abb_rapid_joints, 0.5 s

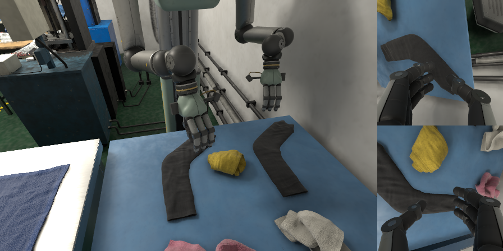R joints 1 2 -14 110 -9 -89 14, 525 -125 982, 37 6 -93, 92 14 37, 50, tips 0 -35 145, 23 32 146, 0 33 147, -23 33 146. L joints -21 15 9 125 -68 -66 46, 383 238 942, 39 -10 -91, -82 41 -40, 21, tips 0 20 145, 23 -19 146, 0 -19 146, -23 -19 147. Torso joints 936. Base. Camera 923 -273 1378, -75 23 -62, 31 95 -2
T_ROB_R: MoveAbsJ [0.8,2.0,-14.2,110.1,-8.8,-88.5,14.5], vmax, fine, tool0;
T_ROB_R: g_MoveTo 49.6;
T_ROB_R: Set_thumb [0.0,-34.5,145.3];
T_ROB_R: Set_index [23.0,32.3,146.3];
T_ROB_R: Set_middle [0.0,32.8,146.6];
T_ROB_R: Set_ring [-23.0,33.3,146.4];
T_ROB_L: MoveAbsJ [-21.0,14.8,8.8,124.7,-68.3,-65.6,46.4], vmax, fine, tool0;
T_ROB_L: g_MoveTo 21.2;
T_ROB_L: Set_thumb [0.0,20.0,144.7];
T_ROB_L: Set_index [23.0,-18.7,146.3];
T_ROB_L: Set_middle [0.0,-18.9,146.0];
T_ROB_L: Set_ring [-23.0,-18.9,146.6];
Set_torso [935.7];
Set_base [0.0,0.0,0.0];

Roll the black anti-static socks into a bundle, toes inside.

T_ROB_R: g_MoveTo 50.0;
T_ROB_R: Set_thumb [0.0,-35.0,145.0];
T_ROB_R: Set_index [23.0,33.0,146.2];
T_ROB_R: Set_middle [0.0,33.0,146.4];
T_ROB_R: Set_ring [-23.0,33.4,146.3];
T_ROB_L: MoveAbsJ [-19.2,12.8,9.5,122.6,-60.5,-69.6,31.9], vmax, fine, tool0;
T_ROB_L: g_MoveTo 21.6;
T_ROB_L: Set_thumb [0.0,20.4,144.9];
T_ROB_L: Set_index [23.0,-19.1,146.4];
T_ROB_L: Set_middle [0.0,-19.2,146.1];
T_ROB_L: Set_ring [-23.0,-18.8,146.2];
